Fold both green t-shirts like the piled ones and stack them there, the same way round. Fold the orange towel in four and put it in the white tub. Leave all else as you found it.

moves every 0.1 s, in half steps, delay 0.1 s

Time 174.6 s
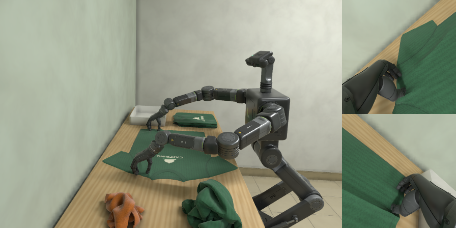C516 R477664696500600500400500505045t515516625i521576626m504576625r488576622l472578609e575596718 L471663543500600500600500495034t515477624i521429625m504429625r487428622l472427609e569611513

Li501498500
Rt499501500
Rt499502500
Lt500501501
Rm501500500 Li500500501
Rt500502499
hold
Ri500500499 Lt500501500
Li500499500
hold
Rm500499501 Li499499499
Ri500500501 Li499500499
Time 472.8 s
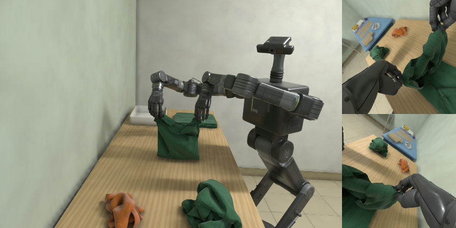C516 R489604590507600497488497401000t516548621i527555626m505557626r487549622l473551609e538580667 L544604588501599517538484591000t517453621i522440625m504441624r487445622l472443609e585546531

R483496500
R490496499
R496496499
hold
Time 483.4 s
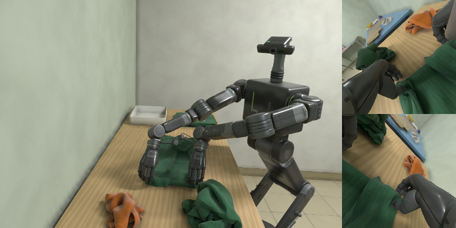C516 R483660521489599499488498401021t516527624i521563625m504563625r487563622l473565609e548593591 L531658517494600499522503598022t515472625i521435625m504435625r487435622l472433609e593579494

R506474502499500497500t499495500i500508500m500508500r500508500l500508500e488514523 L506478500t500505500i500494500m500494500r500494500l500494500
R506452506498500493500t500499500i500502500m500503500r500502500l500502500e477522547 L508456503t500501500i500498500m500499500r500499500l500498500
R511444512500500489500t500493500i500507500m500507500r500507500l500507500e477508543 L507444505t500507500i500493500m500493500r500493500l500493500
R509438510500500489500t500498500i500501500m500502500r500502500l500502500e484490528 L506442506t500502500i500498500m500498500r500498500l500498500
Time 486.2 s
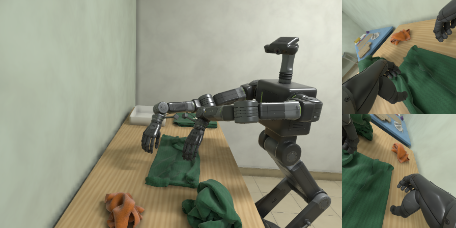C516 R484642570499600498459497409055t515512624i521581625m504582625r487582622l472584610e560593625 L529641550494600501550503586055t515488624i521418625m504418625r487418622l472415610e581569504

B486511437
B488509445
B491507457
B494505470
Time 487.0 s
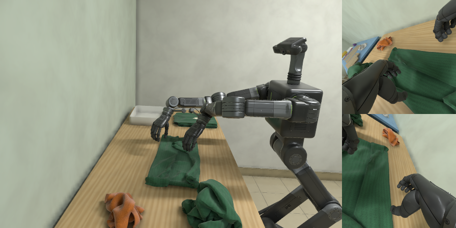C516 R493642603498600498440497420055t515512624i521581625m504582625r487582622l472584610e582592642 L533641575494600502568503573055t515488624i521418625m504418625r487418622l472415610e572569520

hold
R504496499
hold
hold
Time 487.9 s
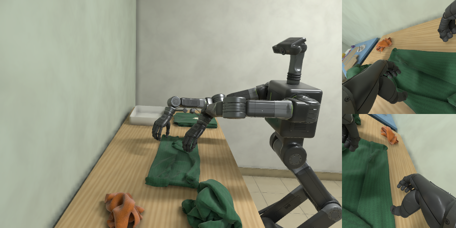C516 R496642606498600498435498424055t515512624i521581625m504582625r487582622l472584610e585598651 L533641571494600502572503569055t515488624i521418625m504418625r487418622l472416610e572568515

R561498549500530500500i500499500m500499500l500499500 L511498438498528499500t500499500
R567498551500532500500 L511498432498530499500m500501500e523482417
R567496551498532499500m501500500r500499500 L509498431498530499500m500500501l500501500e527478423
R564496552498532499500m500499500 L509498433498528499500m500501500
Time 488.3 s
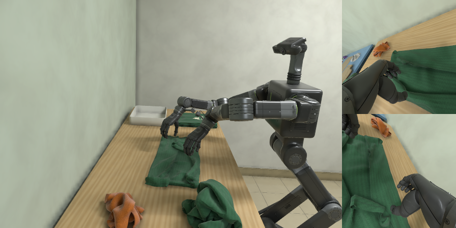C516 R509642617497600499421497439053t515513624i521581625m504581625r487582622l472583610e596607669 L535641559495600502584503554054t515488624i521419625m504418625r487418622l472416610e576565500

R564496552500534500500t500501500 L509498433498528499500r500501500
R566500553501534498500 L511500432498530499500t500499500i500501500
R564498552501532498500 L511496432498530499500
R564498552500532500500l500499500 L511498432499528497500m500501500
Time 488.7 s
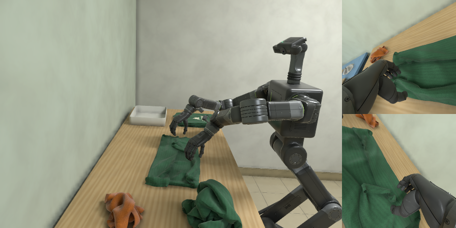C516 R522642628497600499408497461052t515513624i521581625m504580625r487581622l472583610e608611683 L536641544496600501594504535053t515487624i521419625m504419625r487419622l472417610e583563482

R566498555500532500500r500499500e533502526 L511498434499528497500m500501500e556492431
R566498555501534498500i500499500e556496547 L509498433498530499500t500499500i500501500e559490434
R566498555498534499500 L511498434498530499500r500501500
R567498555500532500500t500505500i500498500m500499500 L511498432500530500500l500501500e571512436
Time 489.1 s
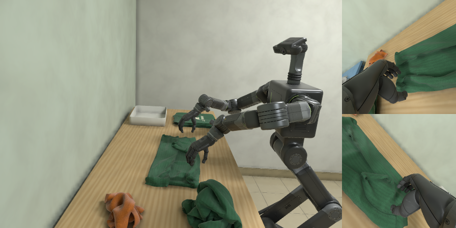C516 R536642639497600500401497484052t515513624i521580625m504580625r487581622l472582610e620612693 L538641530497600501599503514052t515487624i521420625m504420625r487419622l472417610e595561467

R562498552501530498500t500501500i500499500 L510498436500528500500e571520442
R541498534501520498500 L506498458498518499500
L502498484
R501500503500502500500
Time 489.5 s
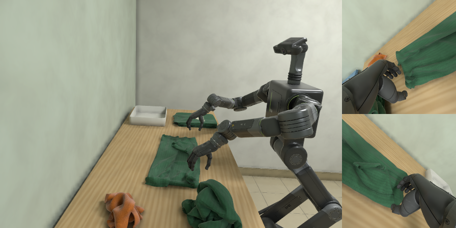C516 R548642649497600500400497504049t515515624i521579625m504579625r487580622l472582610e631610701 L540641518497600500600503495051t515486624i521420625m504420625r487420622l472418610e608564456

R497500501
hold
R487502489t500499500i500501500 L499502502r500499500l500499500
R456508468 L494510504
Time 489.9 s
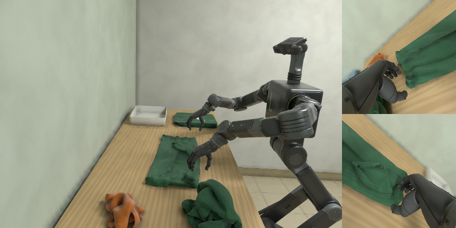C516 R548642649497600500400497505049t515515624i521579625m504579625r487580622l472582610e631610701 L540641518498600500600502495051t515486624i521420625m504420625r487420622l472418610e608564456

R431514450m500501500r500501500l500501500 L489518507t500501500i500499500m500499500l500498500
R421518442t500499500 L484522509
R421516442i500501500 L484520509t500502500i500498500m500498500r500499500
R424516444t500499500m500501500 L488520509
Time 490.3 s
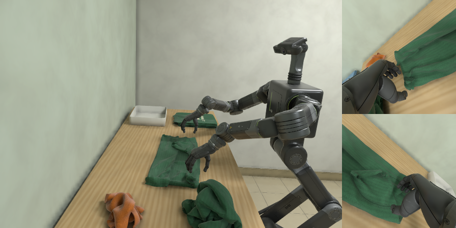C516 R535645641497600500400497505051t515514624i521580625m504580625r487581622l472583610e619615690 L537644519498600500600502495052t515487624i521420625m504420625r487419622l472416610e605565458

R425516442t500499500i500501500m500501500r500501500l500501500 L490518509t500502500i500498500r500498500l500499500
R424514444 L488518509m500499500
R438518453 L490520509
R468524476 L494524504
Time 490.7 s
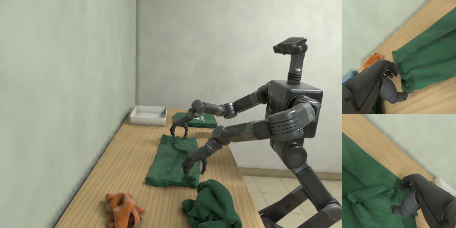C516 R519649629498600500400498505053t515513624i521581625m504581625r487582622l472584610e606617675 L534649521498600500600502495055t515488624i521418625m504418625r487418622l472415610e602567461

R493530495 L501526503
R503530503 L503526503
R505530504e506506502 L503528503e491512507
R501530503 L502530501e491510507
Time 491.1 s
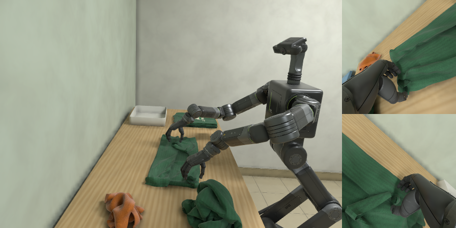C516 R514655625497600500400497505053t515513624i521581625m504581625r487582622l472584610e604618670 L534655521498600500600502495056t515489624i521418625m504418625r487417622l472415610e600570462

R501526503 L500524500
hold
hold
hold
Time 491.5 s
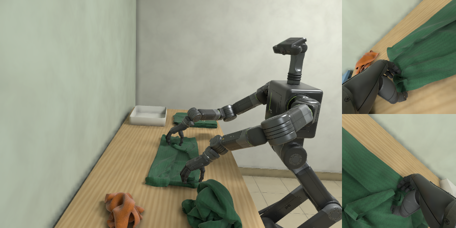C516 R514660626497600500400497505053t515513624i521581625m504581625r487582622l472584610e605619670 L533660521498600500600502495056t515489624i521418625m504418625r487417622l472415610e598572464

Rt500503500i500499500m500499500r500495500l500497500 L504498501t500498500i500501500r500504500l501504500
R502498501t501509500i500496500m500498500r500494500l500493500 Lt500492500i500504500m500502500r500506500l501506500
Rt501514499i500493500m500496500 Lt500498500i500501500m500501500r500503500l500502499
Rt501514498i500492499m500496499r500496500l500495499 Lt500492500i500504500m500503500r500504500l500503499
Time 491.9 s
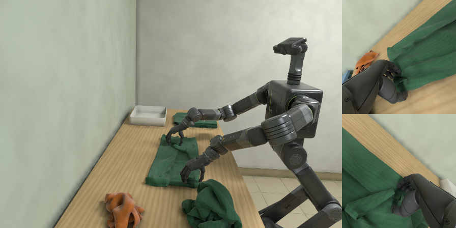C516 R514660626497600500400497505049t515515624i521580625m504580625r487578622l472581610e605619670 L534660521498600500600502495053t515487624i521419625m504418625r487420622l473419610e598572464

Rt501514497i500491499m500494499r500495500l500496500 Lt501484497i500509499m500506499r500504500l500503500
Rt499492501i500502500m500499500r500501500l500502500 Lt502474494i499514498m500508498
Rt499493502i500502501m500501501r500499500l501500500 Lt503471491i499517497m500511498r500504500l500505500
Rt499490502m500499501r500501500l500501500 Lt501483495m500509499r500506500l500506500
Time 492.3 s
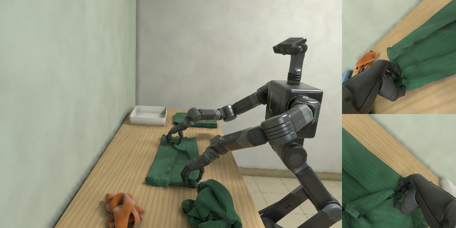C516 R514660625497600500400497505028t516530622i521571624m504575624r487573622l472576609e605619670 L534660521498600500600502495030t516471622i521428624m504424624r487425622l473422609e598572464

Rt500499500i500497500m500496500r500497500l500497500 Lt500497500i500505500r500507500l500507500
Rt501507499m500498500r500496500l500495500 Lt499507504m500503501r500508500l500507500
Rt500501500i500499500m500498500r500498500l500499500 Lt499509504i500500501m500502501r500506500l500506500
Rt500504500i500499500r500496500l500496500 Lt499508503i500499501r500505500l500505500
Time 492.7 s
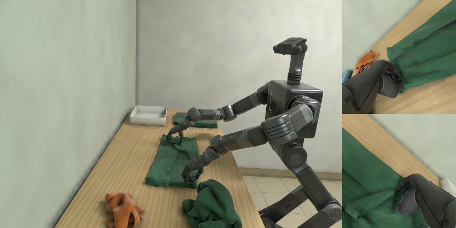C516 R514660625497600500400497505037t515521624i521573625m504574625r487573622l472576609e605619670 L534660521498600500600502495007t517457619i520437623m504432624r487431622l473429609e598572464

Rt500508498i500495499m500496499r500496500l500496500 Lt499506502l500504500
Rt501512497i500493499m500496499 Lt499505502i500498501r500502500
Rt501516495i500491498m500494498r500497500l500497500 Ll500501500
Rt501511497i500493499r500498500l500498500 Lt500505502i501497501m500499501r500497500l500497500
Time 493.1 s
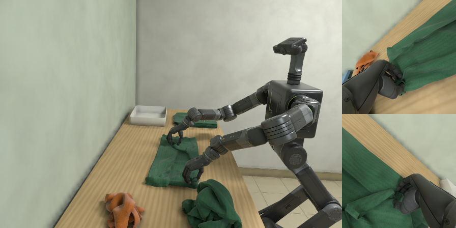C516 R514660625497600500400497505023t516531623i521568624m504570625r487568622l472570609e605619670 L534660521498600500600502495017t515467623i520436624m504434624r487437622l472435609e598572464

Rt500505500i500496500m500497500r500497500l500497500 Lt500507501i501496501m500497501r500494500l500494500
Rt500497502i500500501r500497500l500497500 Lt500507501i500496501r500493500l500493500
Rt499494503i500502501r500497500l500496500 Li500497500l500495500
Rm500499501r500496500l500496500
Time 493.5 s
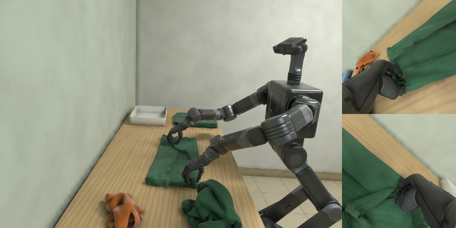C516 R514660625497600500400497505010t516540621i521562624m504566624r487565622l472567609e605619670 L534660521498600500600502495027t515473624i521432626m504431625r487432622l472431609e598572464

Rt499496502
Rt500497501
Lt500496500i500501500m500501500r500504500l500504500
Rt500496500i500502500r500502500l500502500 Lt501492498i500503499m500502499r500506500l500506500
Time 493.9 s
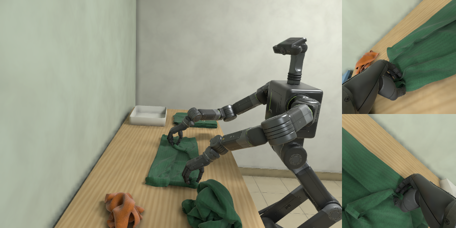C516 R514660625497600500400497505016t515534624i521563625m504566625r487561622l472563609e605619670 L534660521498600500600502495030t515476625i521430625m504431625r487430622l472428609e598572464

Rt500495501i500503501m500501500r500505500l500505500 Lt501488497i500505499m500503499
Rt500495501r500506500l500506500 Li500505499m500503499
Rt500500501r500500499l501500500 Lt501488497i500506499m500504499l500502500
Rt500506499i500498500m500498500r500496500l500496500 Lt501482494i499510498m500506499r500501500
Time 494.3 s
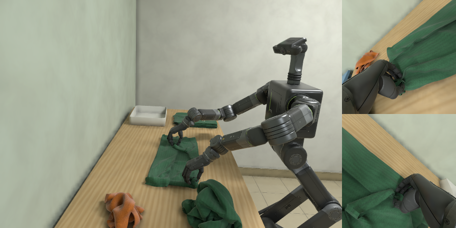C516 R514660625497600500400497505022t515529624i521566625m504566625r487565622l472567609e605619670 L534660521498600500600502495017t516465622i521435624m504433625r487436622l472434609e598572464

Rt501511497i500495498m500497499 Lt501483494i499509498
Rt501511497m500496499r500497500l500497500 Lt501490496m500504499r500503500l500502500
Rt501512496i500494498m500496499r500498500l500498500 Lt501491497i500508498m500505499r500504500l500503500
Rt501516494i500492498m500495499 Lt501492497l500503500
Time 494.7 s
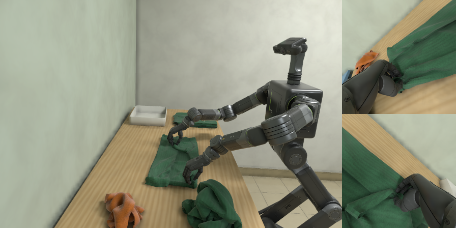C516 R514660625497600500400497505010t516538622i521562624m504564624r487561622l472563609e605619670 L534660521498600500600502495003t516456620i520439624m504437624r487437622l472435609e598572464

Rt502523489i499487496m500493498 Lt502484493i500512496m500507498l500503500
Rt503523488i499486495m501493497r500499500l500499500 Lt502482492i500513496m500507498r500502500
Rt503522488i499485494m501492497r500498500l500498500 Lt503477488i499517494m501509497l500502500
Rt504522488i500483494 Lt503475486i499518493m501510496r500502500
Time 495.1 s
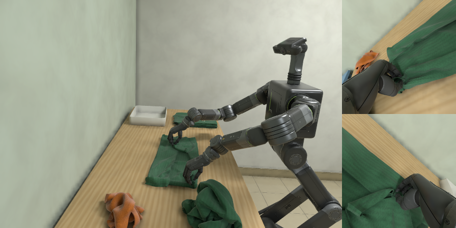C516 R514660625497600500400497505000t516547620i520561624m504560624r487560622l472562609e605619670 L534660521498600500600502495002t516456621i521439624m504438625r487441622l472439609e598572464

Rm500492497r500498500l500498500 Lt503474486i499519493r500502500l500502500
Rt504523487i499482493m500492497r500498500l500498500 Lm500510496
Ri498481493m500491497r500498500 Li499520492m500511496r500502500
Rr500498500l500498500 Lt504473485l500502500
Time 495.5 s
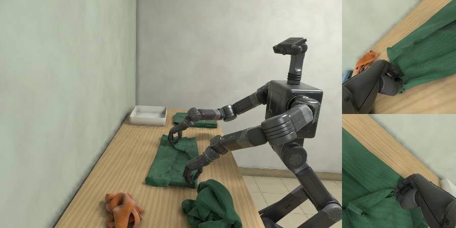C516 R514660625497600500400497505000t515549619i521561625m504559624r487557622l472559609e605619670 L534660521498600500600502495002t516455621i521439625m504439625r487443622l472441609e598572464

Li499521492
Rt504523487i500480492m501491496r500498500 Lm501512495r500501500
Rl501499500 Li501522491
Lt504472484r500501500l501501500
Ri499479492 Lr500501500
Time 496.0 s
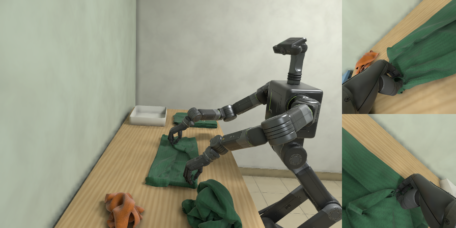C516 R514660625497600500400497505000t515549620i521561625m504558624r487555622l472557609e605619670 L534660521498600500600502495001t516456621i520439625m504440625r487445622l472443609e598572464

Rm500490496l500499500
hold
Rt505524486r500499500
Ri500479491l500499500
R501498503
Rm502490496
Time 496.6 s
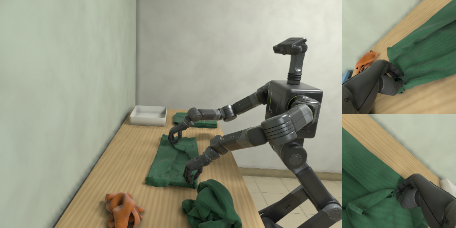C516 R514660626497600500400497505000t514548620i519561625m503558625r487554622l472556609e605619670 L534660521498600500600502495001t517456621i523439625m504439626r487445622l473444609e598572464

R499498502i501478491
R499498502
hold
Rt504524486m500489495r500499500
Rt504524486
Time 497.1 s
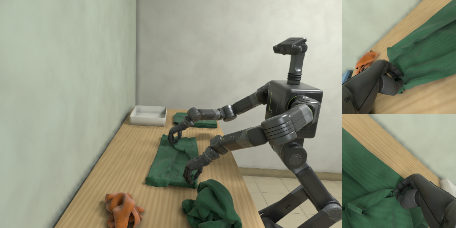C516 R514660626497600500400497505000t516549620i524559625m505558625r487554622l472555609e605619670 L534660521498600500600502495001t517456621i523439625m504439626r487445622l473444609e598572464

R508490503l500499500 L503490499
R518472509t504524486 L503474497
R525456513 L505462493
R529448514 L505456493
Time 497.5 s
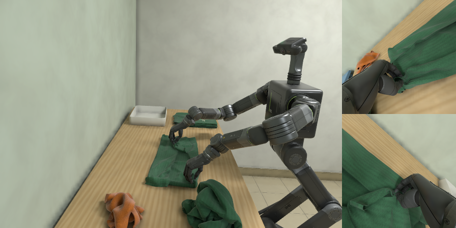C516 R515658626497600500400497505000t516550620i524558625m503558625r487553622l472555610e605619672 L534658521498600500600502495001t517456621i523439625m504439626r487445622l473444609e599571463

R530448512i496480491r500499500 L506456494
R529448514 L505456493
R531444513 L506456494e514476490
R538430511i499479491 L512454496e517474487
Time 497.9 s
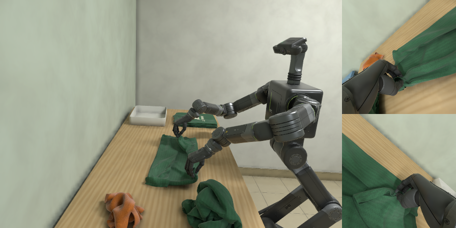C516 R522646629497600500400497505000t514551620i521559625m503558626r487552622l472554609e607617677 L535648519498600500600502495001t517456621i523439625m504439626r487445622l473444609e603567460

R543420511m502488494 L516450497m501513495
R547418510 L518452498
R547412512t504523486i493483492l500499500e498464525 L515448499t503471484
R547414510i491485493m501487494 L516450497i497522491r500501499l500501500
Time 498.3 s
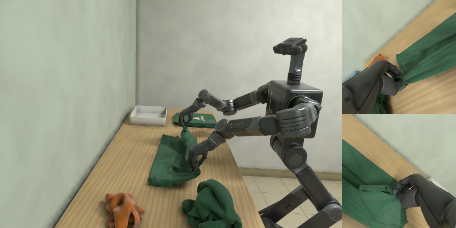C516 R530632631497600500400497505000t516552619i528554624m504558626r487552622l472554609e608613682 L537640518498600500600502495001t517456621i523439625m504440626r487445622l473444609e607563457

R545414511 L516450497
R545416510i496482492 L518452498
R537430509 L513460498r500501500
R521460505 L509476499
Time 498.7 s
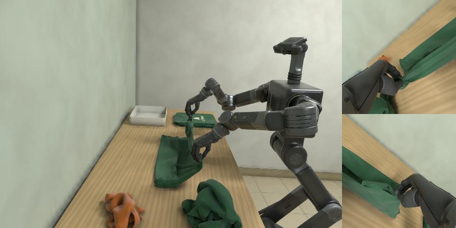C516 R540612633497600500400497505000t513553619i524556625m504561627r487552622l472553609e607606687 L541629518498600500600502495001t516455622i519439626m504440626r487446621l473445609e611560455

Rm501484492r500499500
Rt506519488i494492496
Lm501513494
Ri495492496 Lt504470483
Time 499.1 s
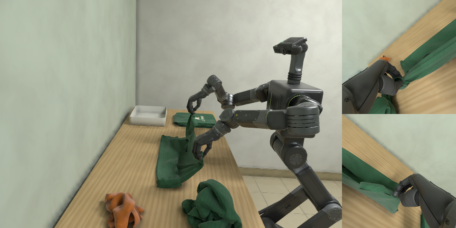C516 R542610634497600500400497505000t513557617i523549622m503562628r487551622l472553609e607604687 L541627517498600500600502495001t516455622i519439626m504440626r487447621l473445609e612559454

Ri498488494 Li501523490
L502498501
hold
hold
